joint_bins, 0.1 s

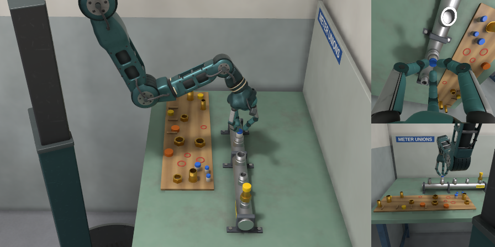R joints 13 14 100 -14 -76 -160, 498 -122 964, 0 0 -100, -82 57 0, 20, tips 0 -18 152, 15 9 152, -16 9 152. Torso joints 811. Base. Camera -158 -1288 1960, 29 75 -60, 93 -36 0

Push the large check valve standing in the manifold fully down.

128 128 128 128 128 128 22 128 130 128 126 127 128 129 127 128 128 128 128 128
